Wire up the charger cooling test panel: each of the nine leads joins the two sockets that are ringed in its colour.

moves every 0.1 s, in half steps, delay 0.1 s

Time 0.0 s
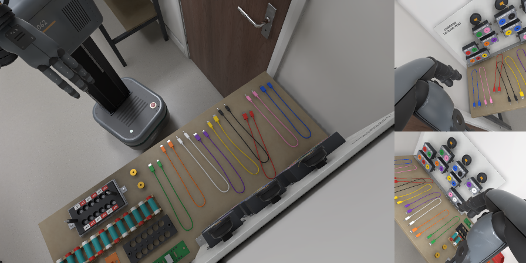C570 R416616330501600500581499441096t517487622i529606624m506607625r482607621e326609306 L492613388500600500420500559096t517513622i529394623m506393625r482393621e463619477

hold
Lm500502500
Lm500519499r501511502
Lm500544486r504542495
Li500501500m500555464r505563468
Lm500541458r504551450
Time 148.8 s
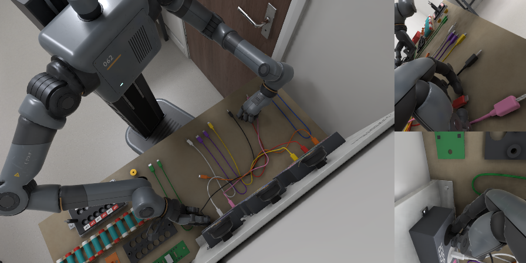C570 R492716244599510488488599490002t516539623i524557625m506556625r486543557e364657262 L537731343504598479582509557013t518474608i526434609m506456575r487460566e499695430

Lt499502501
hold
Rt506537479i498480490m500479488 Lt499499501i500502500
Rt502514495i499493498m500492497 Lt499496500i499505500
Rt500499500i500501500m500501500
R498500504t500499500i500501500 Lt500496500i500505500
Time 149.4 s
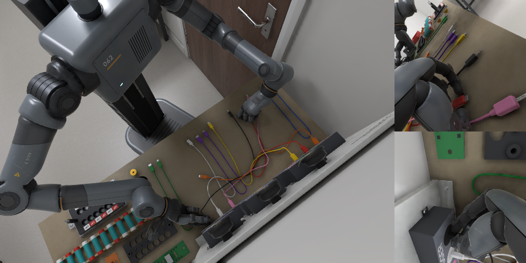C570 R492716244599510487488599490002t516538623i524558625m506557625r486543557e364658263 L537731344504598479582508557011t518473607i526436609m506456575r487460566e499695430

R498500501500500500500t499499499i500501499m500502499 Li499505500
R494500502t499499499i500501499m500502499 Li499505500
R484498502t500495500i500505500m500505500r500499501 Lt500498501i499505500
R467494503t500489500i501509500m500509499r500499505 Lt500497501i499505500
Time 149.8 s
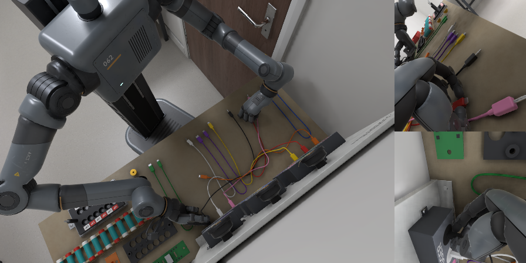C570 R491715245599510487488599490008t516535623i525560624m506559625r486543557e364658263 L537731344504598479582509556004t517470607i525442609m506456575r487460566e499695430

R455486505t501491500i501507500m500507499r500497507 Lt500499500i500502499
R458472508498500501500t500495501i500502500r500498507 L499498498t501494498i500506497m500500498r500500498
R473458514m500501500r500499505 L499490498t502490496i499509494m500500497r500500497
R503456533493498501500i500499500 L500474500t502488496i499511494m500500497
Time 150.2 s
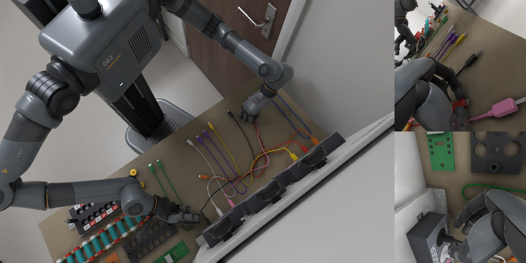C570 R483712245599510487488599489025t517526623i525568625m506567624r487540563e357650264 L537731343504598479582509556002t517469607i525445609m506456574r487460566e500695430

R532460556487496503500t500501500e513524497 L500460500501498502500t501492497i499508496m500500497r500500497
R562468578482496504500r500500501 L498450491507490509500t501495498i500506497m500500497r500500497
R581478596478496505500 L495448484515478522500m500500497
R589482603477494506500 L492458473527462537500m500500497r500500497
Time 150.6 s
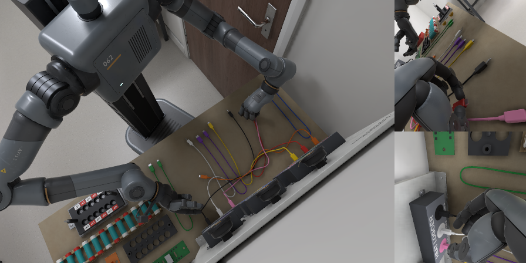C570 R488704257599511488486597480024t516526624i525567625m506568624r487540566e360653263 L536723343502598481580510559002t517468607i525445609m506456570r487460562e501694429

R589482603477494506500 L488468466534452550500t501494498m500500497
R585482601479494506500e622586513 L486472463537446553500t501493498i499507496m500500497r500499497
R579482596479494506500e623570520 L485474466539444553500t502492497i500508495m500500497
R565486579482496504500 L484476467539444556500t502491496i499509494m500500497
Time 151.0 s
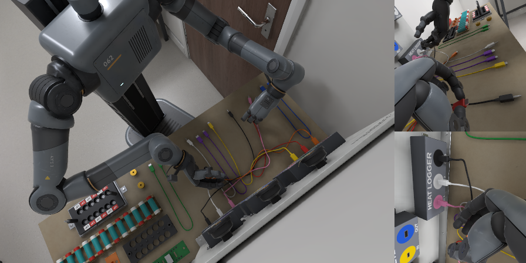C570 R508699279599514490484592463024t517527624i525567625m506568624r487540567e384674264 L533715337472596500551515584002t516468607i525445609m506456566r487459559e505692420

R546490555487496503500 L484478467538444554500t502490496i499510494m500499498r500499499
R524496530 L484478467539444553500t502489495i499511493
R507498509 L484478467539442553500r500499499e482512481
L488478472538440551500r500499499
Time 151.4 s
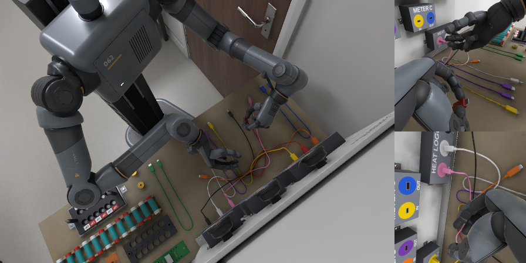C570 R518697293598515492483587454024t516527624i525567625m506568624r487540567e401681267 L528709330434575506508499600002t517468607i525445609m506455564r487458557e504693414

R498500501499500498500 L494480479539438546500
R505500516492502499500 L511482489536434533500
R513500536483504498500 L526486497535432518500
R523498561471506495500 L537486504535430508500
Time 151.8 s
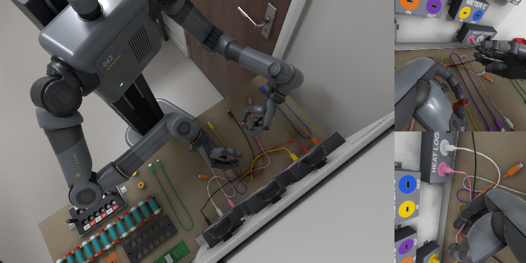C570 R519697294598515491483586452024t516527624i525567625m506568624r487540567e403682268 L527704324414550487468468589002t516468607i525445609m506455564r486457556e499696415

R529498579461508493500 L538486506535430505500
R534498591455510492500 L538484506537430504500e491506507
R536498594453510492500 L539484505537430504500
R536498597451510490500 L540484502537430504500
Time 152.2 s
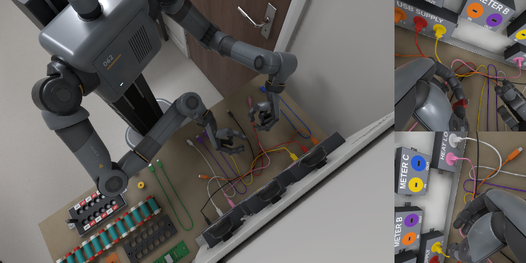C570 R524697309598506482483571431024t516527624i525567625m506568624r487540567e421687278 L536701324426553458432446550002t516468607i525445609m506455564r486457556e497698419

R535498592454508490500 L538484500537428504500
R527498573464506493500 L537486501535432505500
R518500549476504496500 L531486501532438505500
R510500525488502497500 L522488498525454503500
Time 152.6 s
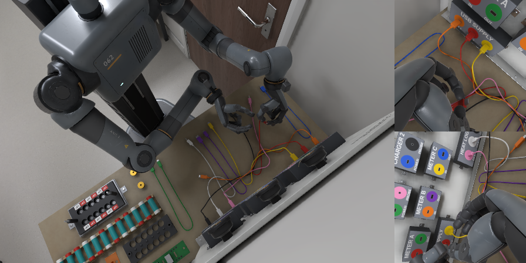C570 R531695328597492475481546413024t516527624i525567625m506568624r487540567e439687295 L545698325452564441422437495002t516468607i525445609m506455564r486457556e499696415

L513492497516472500500
L506498498507488499500t502491496i499510494
Lt502494498i500507496
Lt502495498i500505497
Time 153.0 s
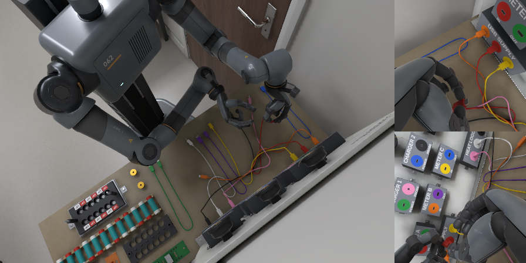C570 R533695332596490475481541411024t516527624i525567625m506568624r487540567e442687298 L549697324465571439428438469002t516468607i525445609m506455564r486457556e502694410

hold
Lt501495498
hold
hold
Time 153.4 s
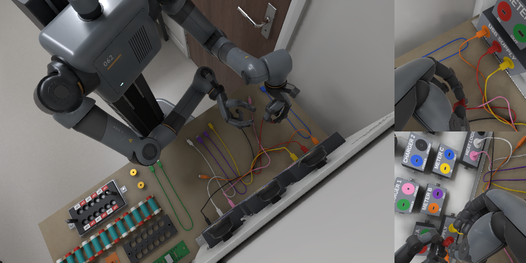C570 R533695332596490475481541411024t516527624i525567625m506568624r487540567e442687298 L549697324465571439428438469002t517468608i525445609m506455564r486457556e502694409

hold
hold
hold
R505502496500502500500
R515502493499504498500
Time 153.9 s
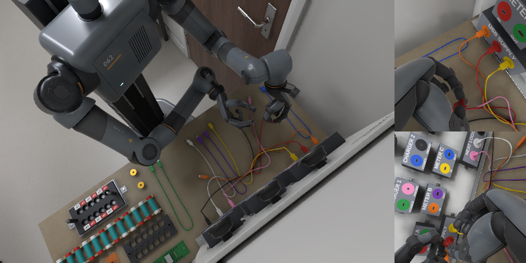C570 R533695332596490475481541411024t516527624i525567625m506568624r487540567e442687298 L549697324465571439428438469002t517468607i525445609m506455564r486457556e502694410

R528502488496506498500
R539504485496508498500
R542506482498508497500
R542504485498506497500
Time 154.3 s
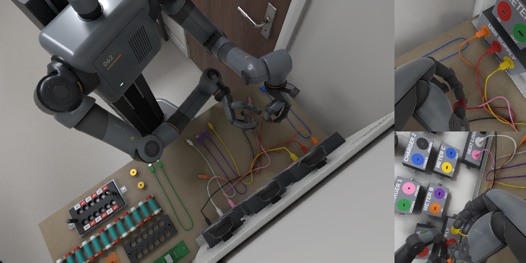C570 R538696329595488471478539411024t516527624i525567625m506568624r487540567e445686301 L549697324465571439428438469002t517468607i525445609m506455564r486457556e502694410

R534502488
R525502493
R515502496
R509500498
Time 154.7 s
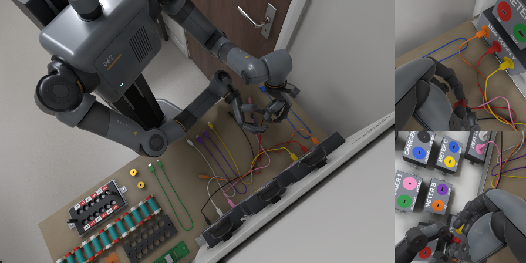C570 R546697326594486468476539411024t516527624i525567625m506568624r487540567e448684305 L549697324465571439428438469002t517468607i525445609m506455564r486457556e502694410

hold
Lt501494497i499507496
Rt500499500 Lt502493497
Lt502492497i500508495
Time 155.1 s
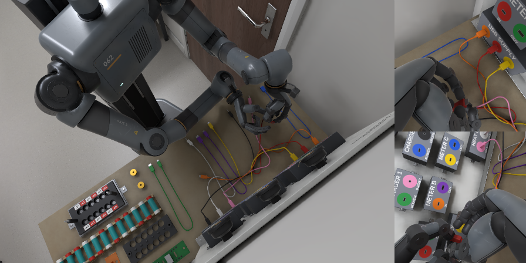C570 R547697326594486468476539411023t517527624i525567625m506568624r487540567e449684305 L549697324465571439428438469002t516468607i525445609m506455563r486457556e502694410

Rt500503500i500498500m500498500
Rt500505500i500495500m500496500
Rm500496500 Lt501494497i499507496
Rt500505500i500495500m500496500 Lt501495498i499505497
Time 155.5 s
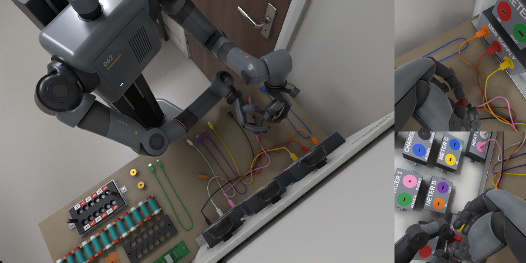C570 R547697326594486469476539411019t517529624i525565625m506566624r487540567e449684305 L549697324465571439428438469002t517468607i525445609m506455563r486457556e502694410

Rt500504500i500495500m500496500
Rt500502500i500495500m500496500
Rt500499500i500495500m500496500
Ri500495500m500495500
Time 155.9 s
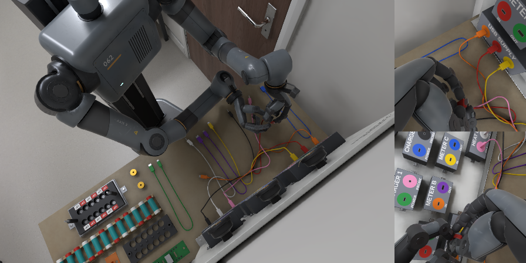C570 R547697326594486469476539411010t517533624i525559625m506561624r487540567e449684305 L549697324465571439428438469002t517468607i525445609m506455563r486457556e502694410

Ri499495500m500495500
Ri500500499m500495500
Ri500501499m500495500
Rt501510497i499494498m500498498
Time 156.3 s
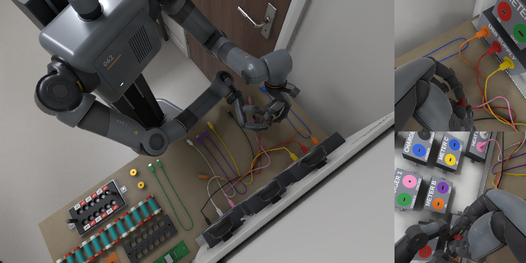C570 R547697326594486468476539411007t516532624i524555625m506555624r487540567e449684305 L549697324465571439428438469002t516468607i525445609m506455563r486457556e502694410

Rt503525490i499485495m500491494r500500498
Rt505538481i498478491m500485490r500500497
Rt506539479i498477489m500482489
Rr500500497
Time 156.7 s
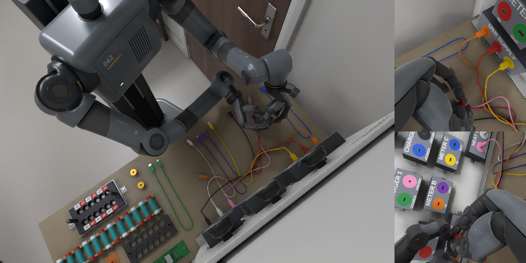C570 R547697326594486468476539411002t516535623i524554625m506553623r487540565e449684305 L549697324465571439428438469002t517468607i525445609m506455563r486457556e502694410

Ri498477488r500500497
Rr500500497
Rr500500497
hold
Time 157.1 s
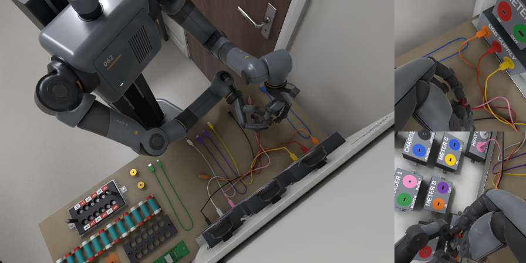C570 R547697326594486468476539411001t516536622i524554625m506553623r487540561e449684305 L549697324465571439428438469002t517468607i525445609m506455563r486457556e502694410

Ri498476488r500501497
hold
hold
Rr500501499 Lt501498499i500503498
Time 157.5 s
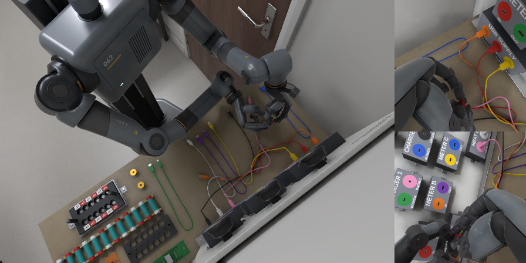C570 R547697326594486468476539411001t516536622i524554625m506553623r487541558e449684305 L549697324465571439428438469002t517468607i525445609m506455563r486457556e502694410

Lt499500500i500501500
Lt500501500i500499500
Lt500502500i500498500
Lt500503500i500498500
Lt500503500i500497499
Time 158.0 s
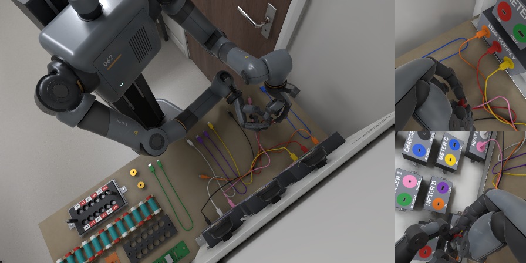C570 R547697326594486468476539411001t516536622i524554625m506554623r487542557e449684305 L549697324465571439428438469004t516469607i525443610m506455563r486457556e502694410

Lt501508501i501490500m500501504r500501504
Lt501506501i501491500m500500506r500503506
Lt501503500m500500506r500502507
Lt500498500m500500506r500501506
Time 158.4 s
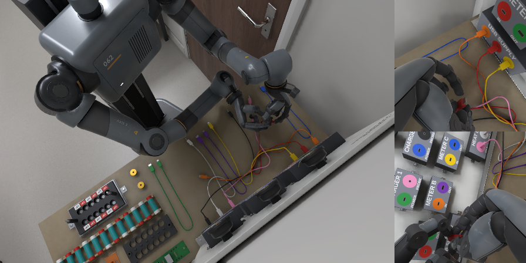C570 R547697326594486469476539411001t516536622i524554625m506554624r487542557e449684305 L549697324465571439428438469015t517476608i526435610m506456567r487459560e502694409

L498498501m500501505r500500504
L500496503t500498500i500500499m500501504r500500503
L505490509m500500502
L512478518
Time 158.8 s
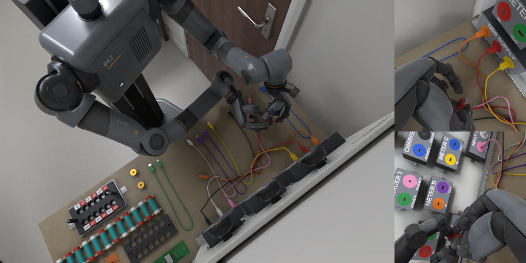C570 R547697326594486469476539411001t516536622i524554625m506554624r487542557e449684305 L549696324465571439428438469014t517475608i526433609m506456574r487460566e502694410

L514472524
Rt508537480i498475487m500483490r500501499 L512474521e517488512
L507482512e516488513
L504492505
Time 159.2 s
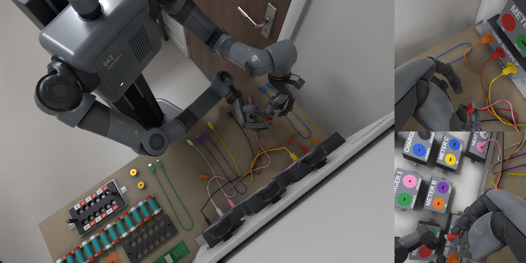C570 R547697326594486469476539411001t516536622i524554625m506554624r486542557e449684305 L552692329465571439428438469013t517474608i526433609m506456575r487460567e504693411

hold
hold
hold
R503500488510498497500 L497504510498508491500t500502500i500499500
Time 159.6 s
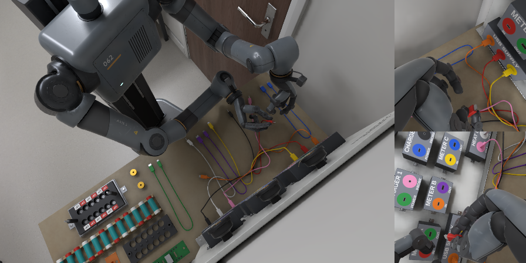C570 R547697326594486469476539411001t516536623i524554625m506554624r486543556e449684305 L552691329465571439428438469013t517474608i526433609m506456575r487460567e505692412

R509502473523498497500 L496508524492518481500
R516506446545496495500 L494514543486532463500t500501500
R525508429562492492500 L492518560480544449500
R537502435569490491500 L489520567478550443500
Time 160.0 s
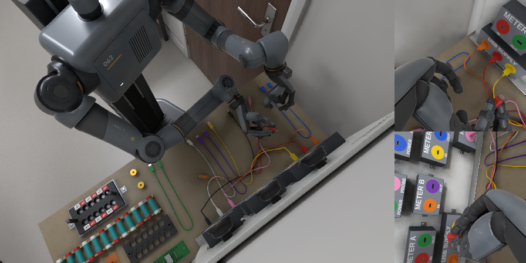C570 R550698317594491468480560423001t516536623i524554625m506554624r486543556e446684300 L552693336469574440412454487015t517475607i526432609m506456575r487460567e501695422

R549498456569492491500 L489518567477550442500
R568490492563492493500 L491516556480540452500
R581486522559492494500t507540478i498476488m500481489 L495514542485530466500
R588482537556492494500 L500508523492516481500
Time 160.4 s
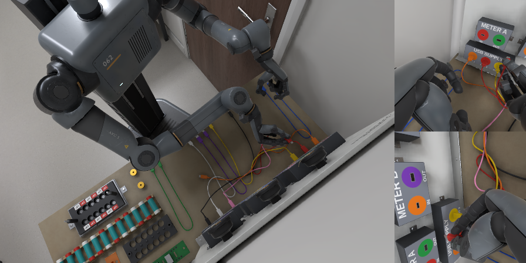C570 R563697311596500473489591460001t516536623i524554625m506554624r486543556e443684295 L550697349479575438403491523015t517475607i526432609m506456575r487460567e484697447

R587484539552492495500e550462531 L501504507
R574486526540494496500e546458522
R556490509529496498500
R534494498514498499500
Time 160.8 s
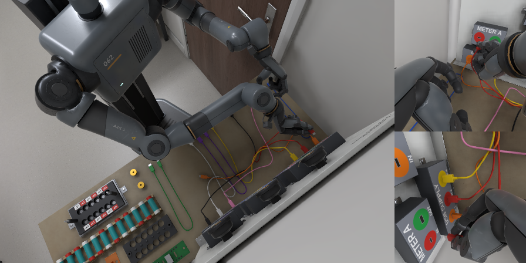C570 R580694318597505478493600494001t516536622i524554625m506554624r486543556e453677302 L550698351480575437404497527015t517475607i526432609m506456575r487460567e480696451

R517498492
R505498493500498500500
hold
hold
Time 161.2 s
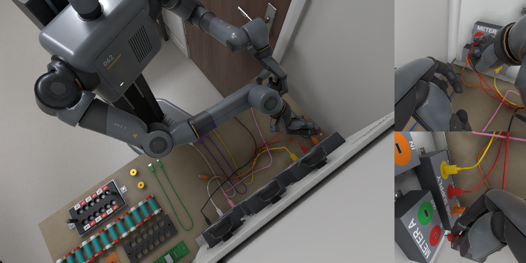C570 R583694316598505479494600498001t516536622i524554625m506554624r486543556e456674303 L550698351480575437404497527015t517475607i526432609m506456575r487460567e480696451

hold
hold
hold
R500500500
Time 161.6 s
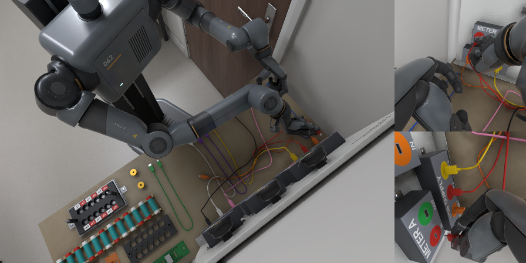C570 R583694316598506479494600497001t516536622i524554625m506554624r486543556e456674303 L550698351480575437404497527015t517475607i526432609m506456575r487460567e480696451

hold
hold
hold
hold
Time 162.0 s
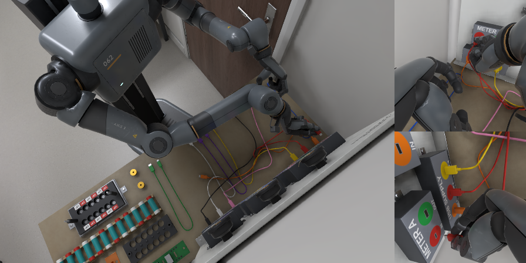C570 R583694316598506479494600497001t516536622i524554625m506554624r486543556e456674303 L550697351480575437404497527015t517475607i526432609m506456575r487460567e480696451

L500500500500502500500
hold
R500500500
hold
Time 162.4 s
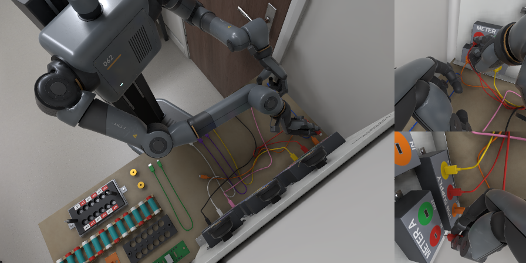C570 R583694317598506479494600497001t516536622i524554625m506554624r486543556e456674303 L550698351479575437404497528015t517475607i526432609m506456575r487460567e480696451

hold
hold
hold
hold
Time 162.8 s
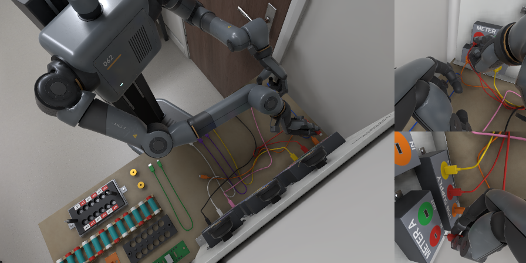C570 R583694317598506479494600497001t516536622i524554625m506554624r486543556e456674303 L550698351479575437404497528015t517475607i526432609m506456575r487460567e480696451

hold
hold
hold
hold
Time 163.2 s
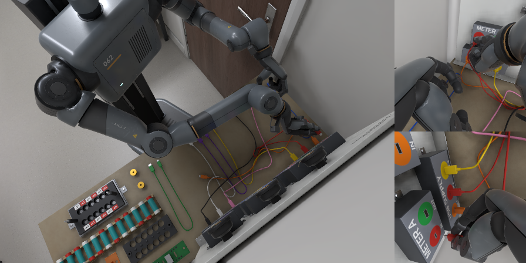C570 R583694317598506479494600497001t516536622i524554625m506554624r486543556e456674303 L550698351479575437404497528015t517475607i526432609m506456575r487460567e480696451

hold
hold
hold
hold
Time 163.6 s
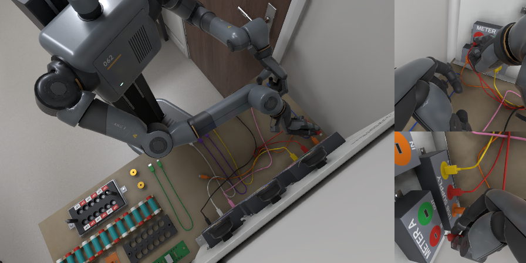C570 R583694317598506479494600497001t516536622i524554625m506554624r486543556e456674303 L550698351479575437404497528015t517475607i526432609m506456575r487460567e480696451

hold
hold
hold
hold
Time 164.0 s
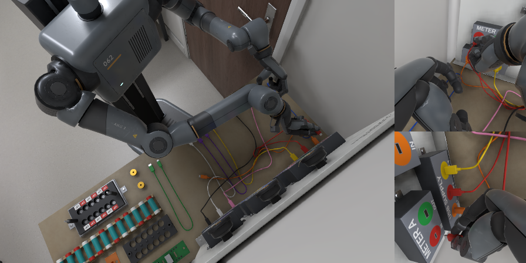C570 R583694316598506479494600497001t516536622i524554625m506554624r486543556e456674303 L550698351479575437404497528015t517475607i526432609m506456575r487460567e480696451

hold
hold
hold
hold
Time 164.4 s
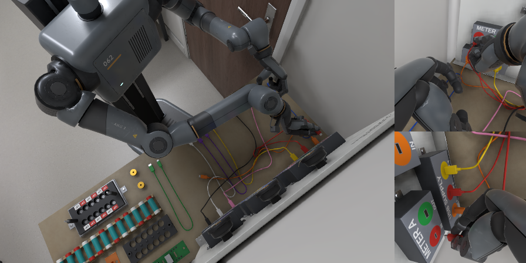C570 R583694316598506479494600497001t516536622i524554625m506554624r486543556e456674303 L550698351479575437404497528015t517475607i526432609m506456575r487460567e480696451

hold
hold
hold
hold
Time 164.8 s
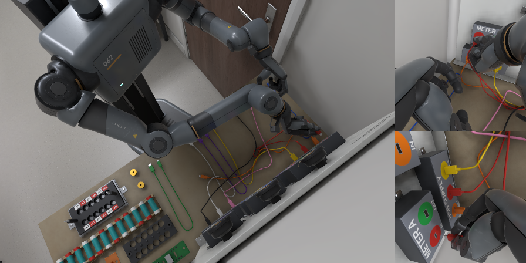C570 R583694316598506479494600497001t516536622i524554625m506554624r486543556e456674303 L550698351479575437404497528015t517475607i526432609m506456575r487460567e480696451

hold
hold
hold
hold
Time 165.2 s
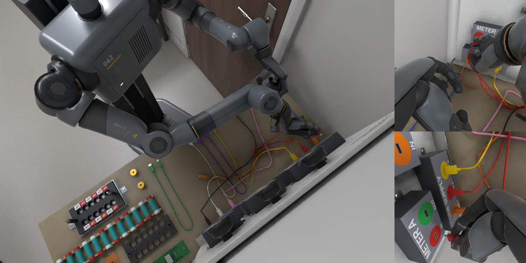C570 R583694316598506479494600497001t516536622i524554625m506554624r486543556e456674303 L550698351479575437404497528015t517475607i526432609m506456575r487460567e480696451

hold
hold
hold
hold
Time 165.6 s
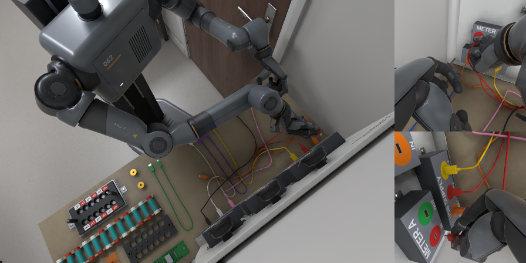C570 R583694316598506479494600497001t516536622i524554625m506554624r486543556e456674303 L550698351479575437404497528015t517475607i526432609m506456575r487460567e480696451

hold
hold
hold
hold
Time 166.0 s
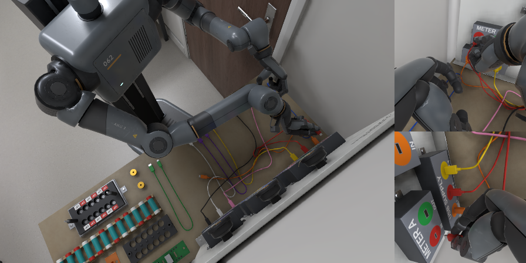C570 R583694316598506479494600497001t516536622i524554625m506554624r486543556e456674303 L550698351479575437404497528015t517475607i526432609m506456575r487460567e480696451

R502500499503500498500
R503500495505500493500
R505500491508500491500
R504500489508500491500
R506500488507500492500
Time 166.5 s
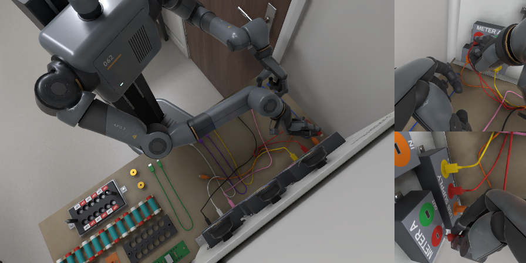C570 R584694316598503479498600501001t516536622i524554625m506554624r486543556e455675303 L550698351479575437404497528015t517475607i526432609m506456575r487460567e480696451

R508498488
R508498488498500501500
R508496488497500505500
R507496489492500512500
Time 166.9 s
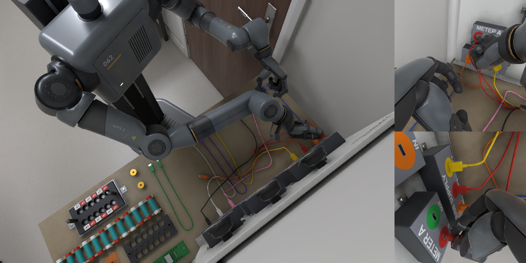C570 R586694313598500479500600504001t516536622i524554625m506554624r486543556e455675302 L550698351479575437404497528015t517475607i526432609m506456575r487460567e480696451

R506494488486500518500
R507494487488500517500
R507494487491500512500
R506496488495500507500
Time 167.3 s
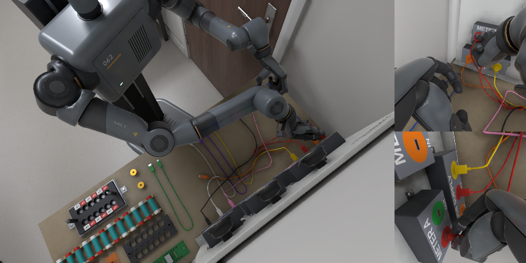C570 R586693312597509480490599496001t515537622i524554625m506554624r486543556e459670303 L550697351480575437404497528015t517475607i526432609m506456575r487460567e480696451

hold
L500500497
hold
R504498486500502497500t508543474i498472486m500478486
R509498483504502492500t509546471i498471484m500477485
